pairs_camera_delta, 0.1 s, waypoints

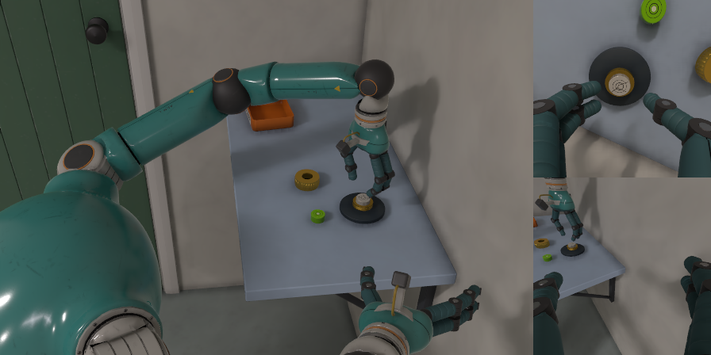R 213 154 832, 47 -30 83, 88 17 -44, 126, tips 0 -75 146, 12 74 147, -12 74 147. L 200 8 1221, 2 79 61, -61 -47 64, 45, tips 0 32 145, 12 -31 146, -12 -31 147. Base. Camera 809, 0 -80 -59

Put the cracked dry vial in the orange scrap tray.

R: position x=+0 y=+0 z=+0 | L: position x=+1 y=+9 z=+7 rotation rx=+0.0 ry=+0.1 rz=-0.2 grip=-4 thumb thumb_x=+0 thumb_y=-3 thumb_z=+0 index index_x=+0 index_y=+3 index_z=+0 middle middle_x=+0 middle_y=+3 middle_z=+0 | base forward=+0 left=-1 turn_left=+0.0
